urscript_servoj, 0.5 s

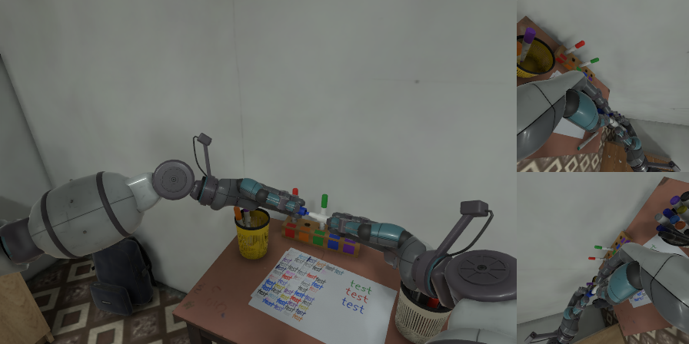R joints 16 27 -7 92 90 -62 48, 626 -152 250, -10 100 0, 81 8 -58, 3, tips 22 45 153, 34 69 154, 8 68 154. L joints 13 17 -24 105 48 -40 85, 617 -53 255, 16 -98 -6, -81 -17 56, 4, tips 22 -44 153, 34 -65 154, 9 -72 155. Torso joints 561. Base. Camera 182 -328 595, 68 58 -45, 64 -77 -2
servoj([0.2773, 0.4635, -0.1241, 1.5989, 1.5778, -1.0736, 0.8346]) # right
rq_move(249) # right
set_thumb([0.022, 0.045, 0.153]) # right
set_index([0.034, 0.069, 0.154]) # right
set_middle([0.008, 0.068, 0.154]) # right
servoj([0.2327, 0.2977, -0.4188, 1.8407, 0.8361, -0.6996, 1.4801]) # left
rq_move(247) # left
set_thumb([0.022, -0.044, 0.153]) # left
set_index([0.034, -0.065, 0.154]) # left
set_middle([0.009, -0.072, 0.155]) # left
set_torso([0.561])
set_base([0.000, 0.000, 0.0000])

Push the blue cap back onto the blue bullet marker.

servoj([0.2760, 0.4506, -0.1404, 1.6145, 1.5554, -1.0567, 0.8535]) # right
rq_move(255) # right
set_thumb([0.024, 0.060, 0.148]) # right
set_index([0.031, 0.058, 0.150]) # right
set_middle([0.008, 0.063, 0.152]) # right
rq_move(255) # left
set_thumb([0.023, -0.058, 0.149]) # left
set_index([0.032, -0.060, 0.152]) # left
set_middle([0.008, -0.064, 0.152]) # left
set_base([0.000, 0.000, -0.0001])
